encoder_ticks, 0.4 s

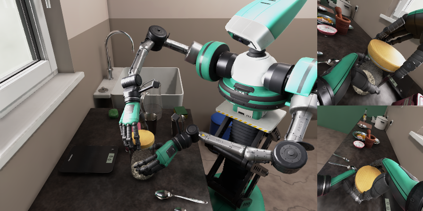R joints -46 132 42 96 137 -30 -6, 564 -149 976, -13 30 -95, 87 50 4, 94, tips 15 -8 123, 22 101 126, 4 100 125, -13 100 122, -27 97 106. L joints 60 14 -81 94 -10 -59 148, 563 -152 882, 44 -77 -47, -87 -49 0, 96, tips 14 7 124, 21 -105 124, 4 -104 125, -13 -103 121, -28 -102 104. Torso joints 232. Camera 960 356 1466, -61 -63 -48, -72 69 0
1524,3552,2527,3145,3603,1707,1978,94,15,-8,123,22,101,126,4,100,125,-13,100,122,-27,97,106,2734,2213,1122,3113,1930,1377,3732,96,14,7,124,21,-105,124,4,-104,125,-13,-103,121,-28,-102,104,232

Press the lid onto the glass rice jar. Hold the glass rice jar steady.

1520,3551,2527,3146,3602,1711,1976,79,16,19,127,21,80,126,4,93,125,-13,93,122,-27,94,107,2735,2212,1122,3112,1931,1376,3731,82,16,-21,126,20,-89,128,4,-98,125,-13,-104,121,-28,-102,104,232
